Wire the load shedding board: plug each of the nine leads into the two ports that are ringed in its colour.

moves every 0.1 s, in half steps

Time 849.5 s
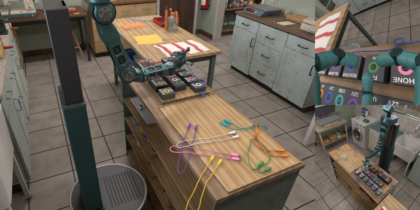C532 R549668638554544572515579441030t500477636i520512636m480511637e460651557

R512502468473472453500
R512500468470472454500
R514500469470472454500
R514500469472470455500
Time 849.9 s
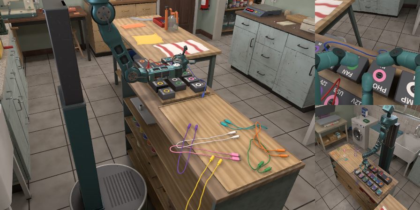C532 R552669631554540574553553433030t500477636i520512636m480511637e466649556

R513500471472470457500
R514500469470470456500
R512502468472470457500
R514500469472470455500
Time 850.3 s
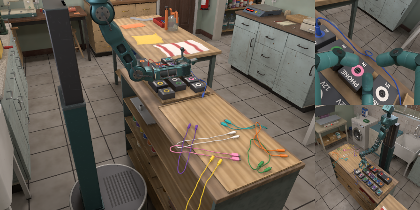C532 R554669624550539577579516441030t500477636i520512636m480511637e474646554

R515500467472470455500
R515502467472468455500
R516502465472468455500
R517502466473468458500
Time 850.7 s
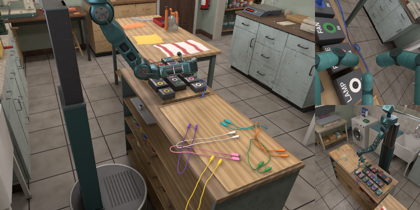C532 R557669616544539581589475463030t500477636i520512636m480511637e482643553

R518504464473468458500
R518506464473466458500
R519508462473466458500
R518508464473464458500
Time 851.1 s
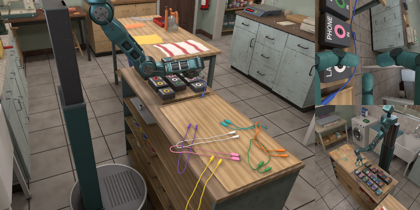C532 R561671608536542583582443493030t500477636i520512636m480511637e489638552

R516510463476464456500
R516514463476464456500
R517516466477464455500
R516516470481464456500
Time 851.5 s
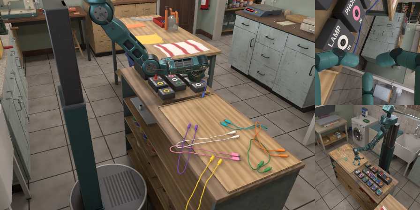C532 R565674600527546585555421525030t500477636i520512636m480511637e493635550

R515516472481464456500
R515520473481462456500
R512522475481462456500
R510522478482462457500
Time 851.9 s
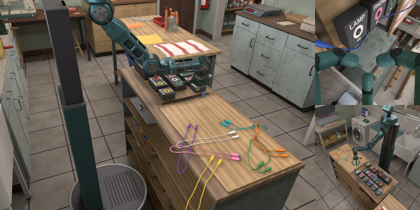C532 R567679594518550585517414548030t500477636i520512636m480511637e494634550

R510522480481460456500
R511522483480460458500
R510522485479460460500
R510522485476460461500
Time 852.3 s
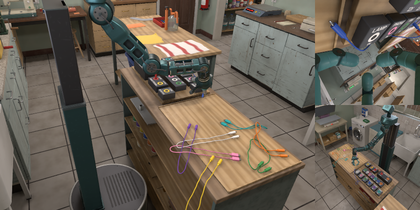C532 R569683591511557581479421558030t500477636i520512636m480511637e494634550

R508522484475460460500
R508524484474458462500
R509524487473458464500
R509526493472458466500
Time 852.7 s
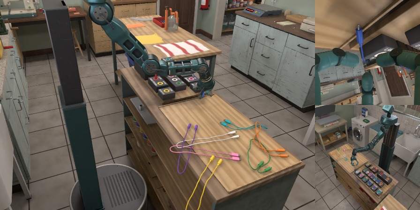C532 R572689587504572569436448557030t500477636i520512636m480511637e493635551

R507528498474462468500
R504518500484476481500
hold
hold
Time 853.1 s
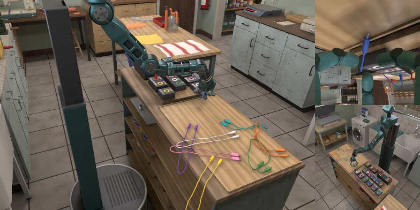C532 R572693586502578562423462551030t500477636i520512636m480511637e492635552

hold
R500506504495490492500
R500512511489482485500
R499508508491486490500
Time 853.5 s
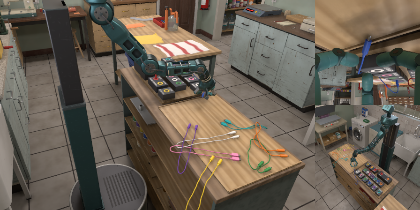C532 R572694587503581559417470546030t500477636i520512636m480511637e491636553

hold
R500500500
hold
R500502500500498500500
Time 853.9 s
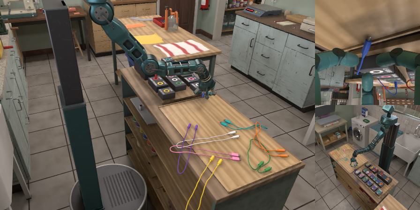C532 R572694587502581558416470545030t500477636i520512636m480511637e491636553

R502512507504486501500
R505520515509472504500
R506518513508474501500
R505514508506482500500
